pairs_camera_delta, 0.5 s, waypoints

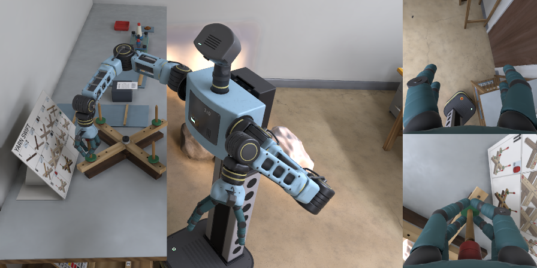R -472 73 1556, -9 86 51, -99 -13 5, 0, tips 19 -6 131, 19 8 131, -19 13 131, -19 -13 131. L 37 240 935, -27 94 19, -96 -27 -3, 112, tips 19 66 131, 19 -66 131, -19 -66 131, -19 66 131. Base. Camera 1196, 7 -79 -61

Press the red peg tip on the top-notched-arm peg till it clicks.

R: position x=-3 y=+7 z=+2 rotation rx=+1.8 ry=+0.9 rz=-0.9 thumb thumb_x=+0 thumb_y=+5 thumb_z=-2 index index_x=+0 index_y=-6 index_z=-3 middle middle_x=+0 middle_y=-7 middle_z=-2 ring ring_x=+0 ring_y=+8 ring_z=-2 | L: position x=+0 y=+0 z=+0 rotation rx=+0.1 ry=+0.0 rz=+0.0 | base forward=+0 left=+0 turn_left=+0.0
